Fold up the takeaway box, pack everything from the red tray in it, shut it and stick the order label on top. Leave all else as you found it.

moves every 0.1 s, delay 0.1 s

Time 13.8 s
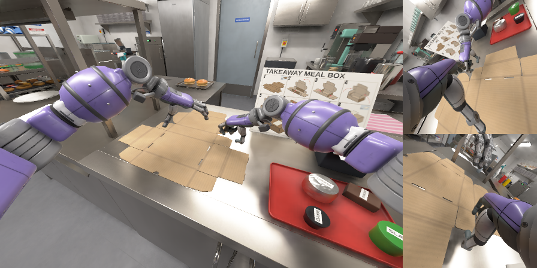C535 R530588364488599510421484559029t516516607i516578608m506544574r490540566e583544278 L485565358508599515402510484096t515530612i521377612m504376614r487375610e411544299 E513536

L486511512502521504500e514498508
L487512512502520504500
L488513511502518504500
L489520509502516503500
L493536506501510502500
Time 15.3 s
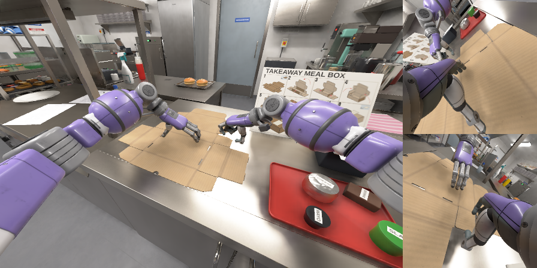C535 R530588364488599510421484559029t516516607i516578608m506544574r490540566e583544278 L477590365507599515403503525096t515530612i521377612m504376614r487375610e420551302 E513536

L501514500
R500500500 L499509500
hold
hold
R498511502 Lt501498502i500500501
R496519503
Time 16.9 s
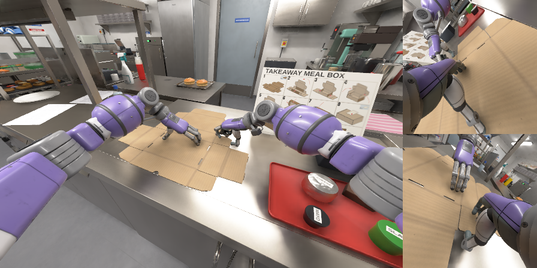C535 R526593366488599510421484559030t516515607i516578608m506544574r490540566e578547280 L478593366506598516403502524096t515532611i521376612m504375613r487375610e420553302 E513536

R499490500509500513500
R500489500510500514500t501502499 Lt501497502i500502501
R500489500509500513500e514513488 Lt500495504i500504503m500502501
R499491501508500511500t501502499 Lt500491505i500506503m500503501e499500499
R499493501507500510500 Lt501490506i500506503
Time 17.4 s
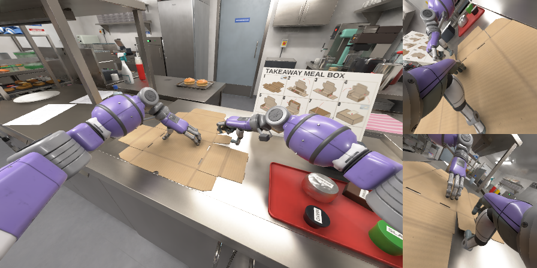C535 R526588366470592523426462556029t515516607i516578608m506544574r490540566e586553275 L478593366506598516403502524096t515532610i521377612m504375613r487375610e420553302 E513536

R498493500507500510500 Li500505502m500503501
R497491501508500511500 Lt501492505
R496489501508500510500
R495489502505500507500
R493489504t501500500
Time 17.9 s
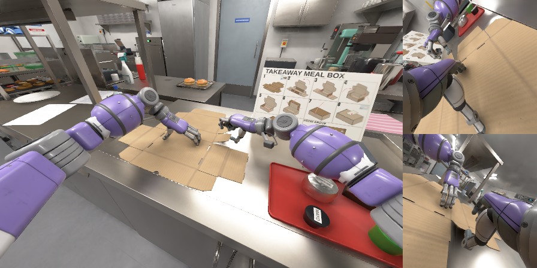C535 R525583366456583534434444550028t516517606i516578608m506544574r490540566e588560270 L477593366506598516403502524096t514531611i520378612m504377613r487375610e420552302 E513536

R491488505t501499500
R490490505500500499500t500499500
R486496506500501493500
R482502508499501486500
R479504510499501482500t500499500
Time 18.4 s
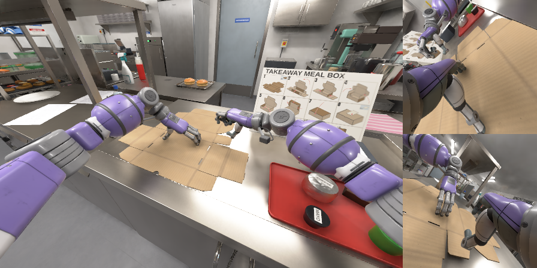C535 R521578368456582536434443549028t516517606i516578608m506544574r490540566e586557273 L478593366506598516403502524096t514531611i520378613m504377613r487375610e420552302 E513536

R479504510500502480500e484466518
R479503510500503481500e481465517
R478502510500504481500
R477504511500504481500
R477506512500505481500
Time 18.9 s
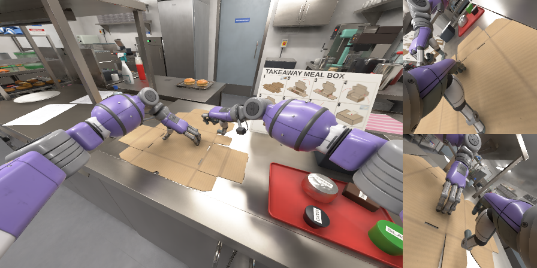C535 R511580372486592537421467552029t516517607i516578608m506544574r490540566e577542282 L477593366506598516403502524096t514531611i520378612m504377613r487375610e420552302 E513536

R475512514499506481500
R474518515498506482500
R476526515499506484500
R483527512500505487500e452516505
R500504502499501497500e494512500
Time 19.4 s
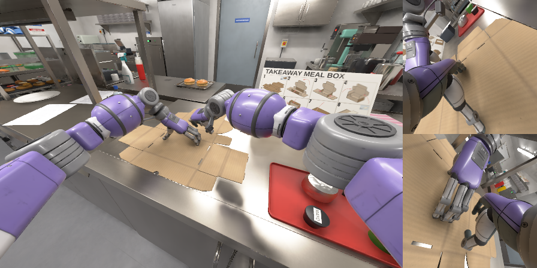C535 R500587379519592534420494560029t516517607i516578608m506544574r490540566e552536289 L478593366506598516403502524096t514531611i520378612m504377613r487375610e420552302 E513536

R515477490497496508500e534499498
R526460480496494514500
R525464472494493515500
R524469467493493515500
R522476463492494514500
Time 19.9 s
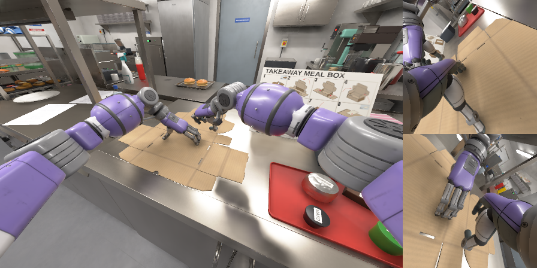C535 R505577373508595531418489556029t516517607i516578608m506544574r490540566e566536286 L477593365506598516403502524096t514531611i520378613m504377613r487375610e420552302 E513536

R514488457492496510500
R504501452492497506500e536503481
R498508450492498504500e530503482
R498510449492498503500e528501482
R499510449492498503500
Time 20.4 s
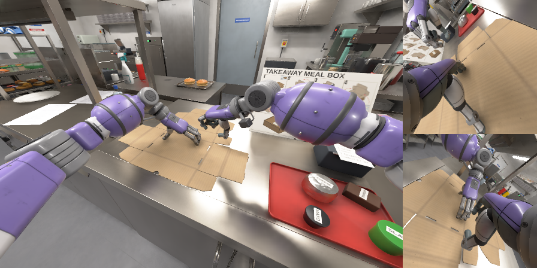C535 R510573350492598520417482553029t516517607i516578608m506544574r490540566e586537277 L478593366506598516403502524096t514531611i520378613m504377613r487375610e420552302 E513536

R499511448492498503500
R498515451494498503500
R497522453495499502500
R496528455
R495529460e512512486
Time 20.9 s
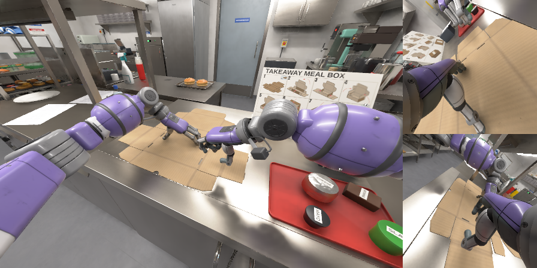C535 R509579324487599510417484553029t516517607i516578608m506544574r490540566e598540268 L477593366506598516403502524096t514531611i520378613m504377613r487375610e420552302 E513536

R496520474
hold
hold
hold
hold
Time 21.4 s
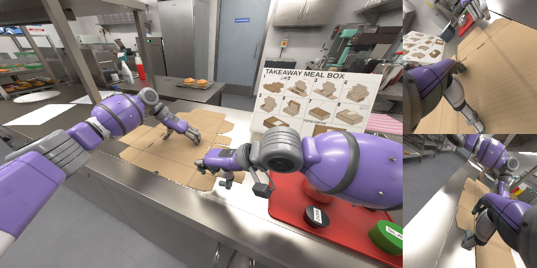C535 R507588313487599509417484553029t516517607i516578608m506544574r490540566e601544264 L478593366506598516403502524096t514531611i520378613m504377613r487375610e420552302 E513536

hold
R501501502
hold
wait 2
R498512503
R495522505500499500500
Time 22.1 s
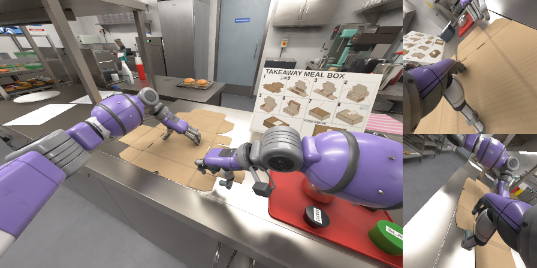C535 R508588313487599508417485553029t516517607i516578608m506544574r490540566e601544264 L478593366506598516403502524096t514531611i520378613m504377613r487375610e420552302 E513536

R492520505
R491510506
R491503505
R493502504
R495502503
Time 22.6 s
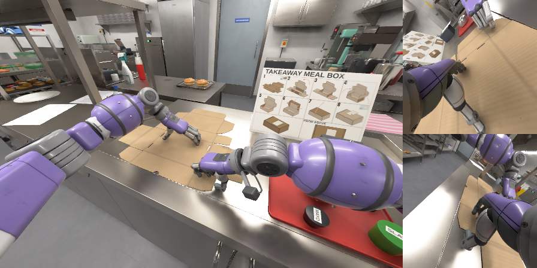C535 R504594315487599508416485552029t516517607i516578608m506544574r490540566e598548267 L477593366506598516403502524096t514531611i520378613m504377613r487375610e420552302 E513536

hold
R498501502t500501500
R498498502501500502500
R499495502503500505500
R500492501505500509500t500502499
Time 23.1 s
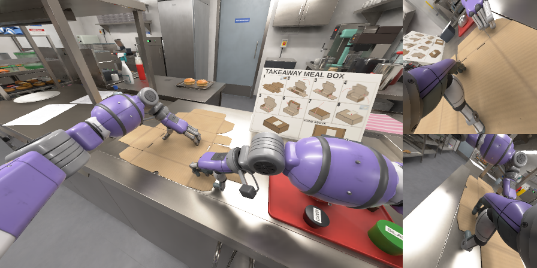C535 R503593315487599508416484552031t516515607i516578608m506544574r490540566e597548267 L477593366506598516403502524096t514531611i520378613m504377613r487375610e420552302 E513536

R501490501508500513500
R501489501509500515500
R500489501509500514500t499503499
R500491501507500512500
R499493501506500511500t499503499
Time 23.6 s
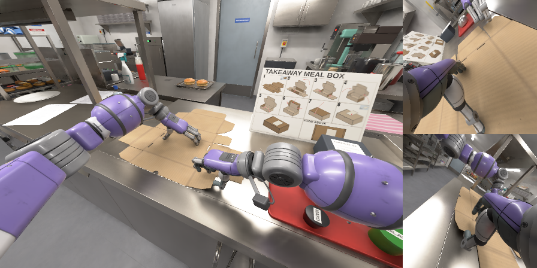C535 R503589316469593519421464549030t517515607i516578608m506544574r490540566e603553259 L477593366506598516403502524096t513531611i520379613m504378614r487375610e420552302 E513536

R499494501506500509500e506506490
R499496501504500506500t499502499
hold
hold
hold
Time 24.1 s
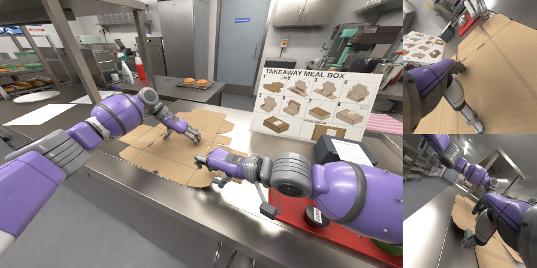C535 R503585316457586527427449545028t516517606i516578608m506544574r490540566e606555255 L477593366506598516403502524096t513531611i520379613m504378614r487375610e420552302 E513536

R498495502503500505500
R497490503506500510500
R495488503
R493489504502500504500t499500500
R491489505t500499500
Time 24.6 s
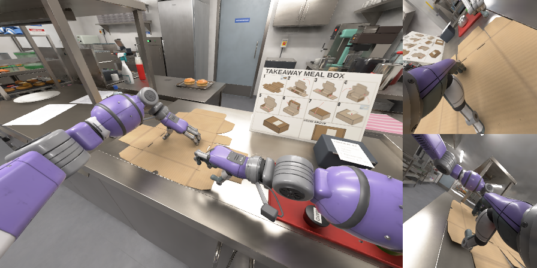C535 R501581316450580532432440542028t515518606i516578608m506544574r490540566e606558253 L477593366507598516403502525096t513531611i520379613m504378614r487375610e420552302 E513536

R492490505t501501500i500497500
R493496503500499499500t501503500m500500499r500500499
R495503501t501501500i500498500m501500500
R495507500499498499500t500501500i500498500m500499500
R496507500t500506499i501493498m500500498r500500498
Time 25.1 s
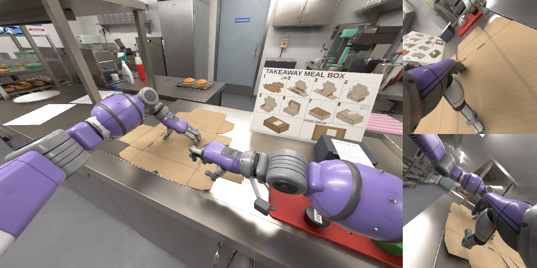C535 R498579317449580532431440542025t516519606i516575608m507544574r490540566e604558256 L477593366507598516403502525096t513531611i520379613m504378614r487375610e420552302 E513536

R496507500500498500500t500501500i500498500m499500500r500500501
R496507499500498500500t501503500i501496500m500500501r500500501
R498505500i501496501
R501503500t501503500
R503502500t500503500i500496500
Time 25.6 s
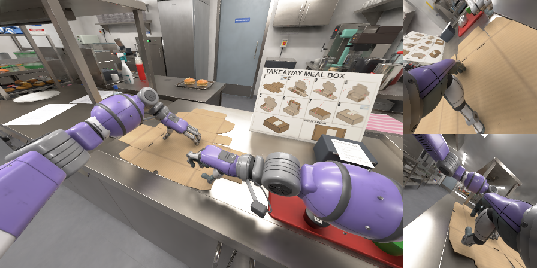C535 R496582316449581530430441540018t517523606i517569607m506543574r490540566e603558257 L477593366507598516403502525096t513531611i520379613m504378614r487375610e420552302 E513536

R503502499t500506500i500495500
R503503500t500503500i500495500
R502503500t500503500
Rt500502500
Rt500503500
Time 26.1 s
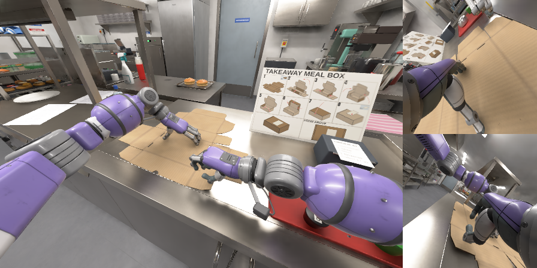C535 R497583316449581530430441540008t517529606i518562608m506543574r490540566e604558256 L477593366507598516403502525096t513531611i520379613m504378614r487375610e420552302 E513536

Rt500503500i500497500
Rt500504500i500495500
Ri501495500
Rt501503500i501495500
Rt500503500i500495500
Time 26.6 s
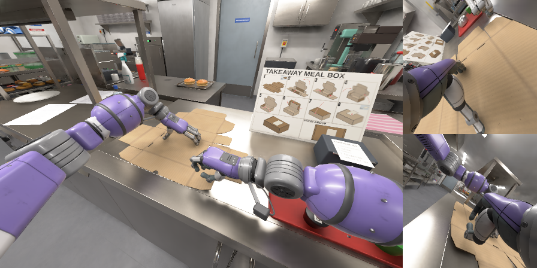C535 R497583316449581530430441540002t517534606i518558608m506543574r490540566e604558256 L477593366507598516403502525096t513531611i520379613m504378614r487375610e420552302 E513536

Ri500495500
Rt500503500
Rt500503500
Rt500504500
Rt500504500
Rt500503499i500499499
Rt501507495i502492495m500500498r500500499
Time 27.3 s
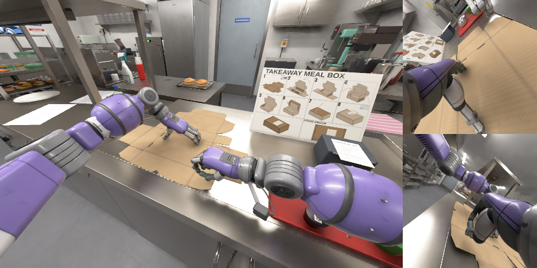C535 R497583316449581530430441540000t517540607i519552608m506543574r490540566e604558256 L477593366507598516403502525096t513531611i520379613m504378614r487375610e420552302 E513536

Rt501503498i501495498m500500497r500500497
Rt501501499i500497499m500500497
Rt500501499m500500497r500500497
R501501501499500499500i500498499m500500497r500500498
R502501501498501497500t500500499i500500499m500500499r500500499
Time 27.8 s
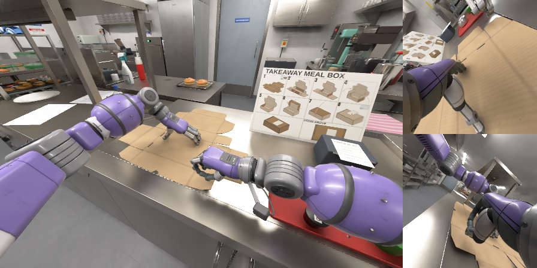C535 R497583316449581530430441540000t518540606i520551608m506543571r490540563e604558256 L477593366507598516403502525096t513531611i520379613m504378614r487375610e420552302 E513536

R503501501497501496500t500499500i499503500m500500502r500500502
R503502500497501495500t500495500i499509500r500500504
R504502500497500494500t500498500i499505500m500500502
R503502500497500494500t500494500i499508500m500500502
R503502501496501494500t500497500i499504500m500500502
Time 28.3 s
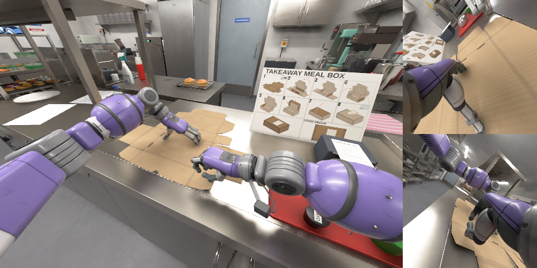C535 R499584315455585527426448543000t517536606i519557608m506543572r490540565e604556257 L477593366507598516403502525096t513531611i520379613m504378614r487375610e420552302 E513536

R503503501496501494500t500493500i499507500m500500502
R504502501496501494500t500497500i499503500
R504502500497501495500t500494501i499506500
R504502500497501495500t500497500i499503500
R503502501497500494500t500494501i500505500
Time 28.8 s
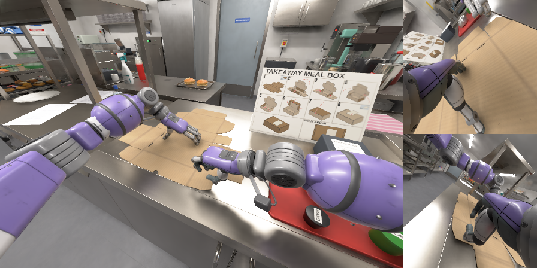C535 R501585315464591522422458547010t517530606i517565608m506543574r490540566e603552259 L477593366507598516403502525096t513531611i520379613m504378614r487375610e420552302 E513536

R503502501496500494500t500497500i500502500
R503502501496501494500t499495500i499504500
R504502501496501495500t499498500i499502500
R504502501497501495500t499495500i499505500
R504502501497501494500t500498500i500502500
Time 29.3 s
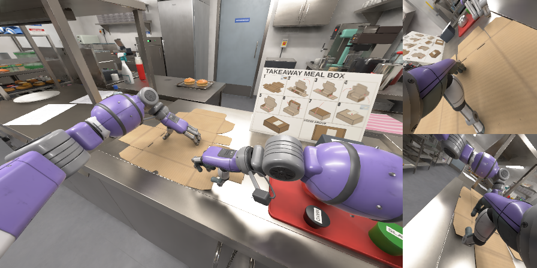C535 R503586315474595516419469550019t516523606i517571608m506543574r490540566e602549262 L477593366507598516403502525096t513531611i520379613m504378614r487375610e420552302 E513536

R503503500496501494500t499494500i499505500
R502504501496500494500t500496500
R501515502497500494500e494497507
R499524502497500494500
R495520503
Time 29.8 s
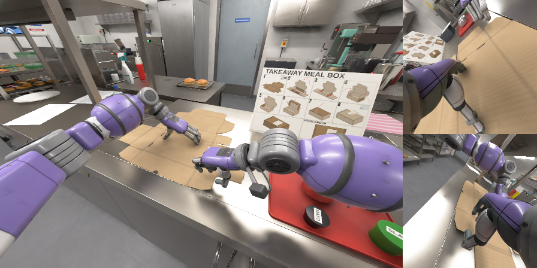C535 R505587314483598511417479552028t516517607i516577608m506543574r490540566e600546265 L477593366506598516403502525096t513531611i520379613m504378614r487375610e420552302 E513536

R493510504499500499500
R495504503
R498502502
R499497501502500504500
R499492501505500509500
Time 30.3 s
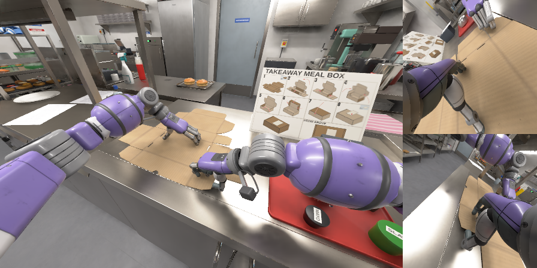C535 R503593315487599509417484553029t516516607i516577608m506543574r490540566e597548267 L477593366507598516403502524096t513531611i520379613m504378614r487375610e420552302 E513536

R499487502508500512500
R497486502509500514500
R495486503509500515500
R493487503509500515500
R491488505508500513500
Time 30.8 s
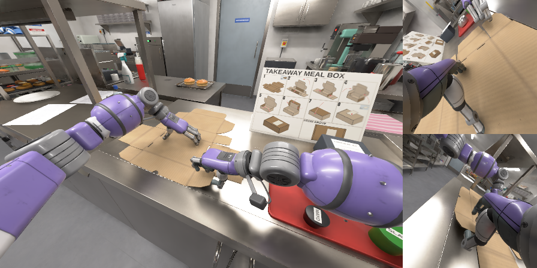C535 R501587316468592521422461549029t516516607i516577608m506543574r490540566e602553260 L477593366507598516403502525096t513531611i520379613m504378614r487375610e420552302 E513536

R490490505506500511500i501498500
R491493504504499507500t500504500i501496499m500500499
R494497501503499504500t500509498i501492497m500500497r500500498
R496499499502498503500t501516497i502486495r500500497
R497500499t502516496i502487495m500500497r500500497
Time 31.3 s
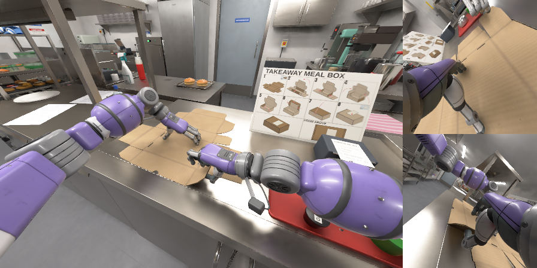C535 R497582317453583530429445544023t516519606i517572607m506543573r490540565e602558258 L477593366507598516403502525096t513531611i520379613m504378614r487375610e420552302 E513536

R497499499501499502500t502515495i502488495m500500497r500500497
R497499499501499502500t501507498i500496499m500500497r500500497
R499501499t502509497i501495501m500500497r500500497
R501503500t501504500i500497503m500500497r500501497
R502503499t501502500m500500497r500501497
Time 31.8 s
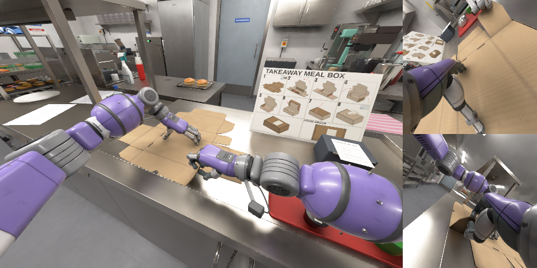C535 R495582317450581530430441541000t518537602i519557602m507543568r490540560e602559257 L477593366507598516403502525096t513531611i520379613m504378614r487375610e420552302 E513536

R502503499t500492504i499505504m500500507r500500507
R502503500t500495503i499503503m500500507r500499507
R502503500t499495503i499505503m500500504
Rm499500503r500500502
Rm499501504
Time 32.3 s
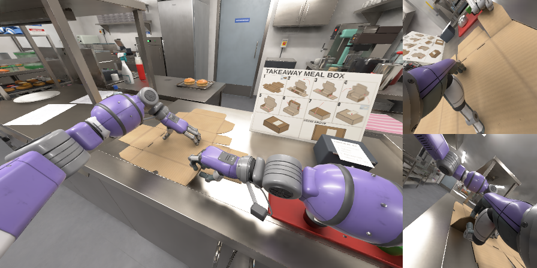C535 R496582316450581530430441541003t518534606i518560607m507543570r490540565e603559256 L477593366507598516403502524096t513531611i520379613m504378614r487375610e420552302 E513536

hold
R500503502t500505500i500495500
Rm500500503
Ri500495500
Ri501495500
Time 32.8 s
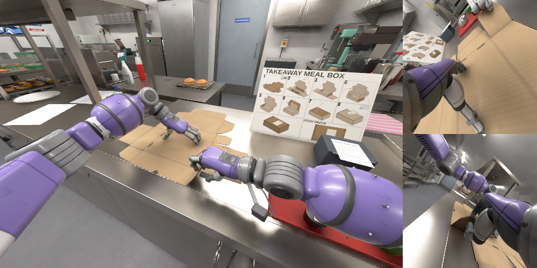C535 R497582316450581531430441541001t517535606i518559608m506543572r490540566e603559256 L477593366507598516403502524096t513531611i520379613m504378614r487375610e420552302 E513536

Ri501495499
Rt500501500i500500499
Rt500502500
Rt500504500
Rt500504500
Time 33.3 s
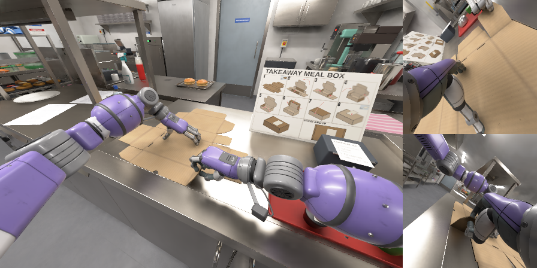C535 R497582316450581531430441541000t517539606i519556608m506543572r490540566e603559256 L477593366507598516403502524096t513531611i520379613m504378614r487375610e420552302 E513536

Rt501503498i501496498
Rt502511492i503488493m500501500r500500498
Rt503519485i504481486m500500497r500500497
Rt504522483i505479484r500500497
Rm500500497r500500497
Rm500500497r500500497
